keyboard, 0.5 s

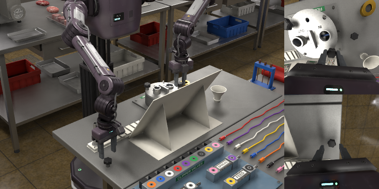R -121 944 1238, 0 100 0, -70 0 -72, 50. L 197 893 1729, 0 100 0, 90 0 43, 30. Base. Camera 1013, 1 49 87, 100 -1 0

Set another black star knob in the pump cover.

L> f7 x30
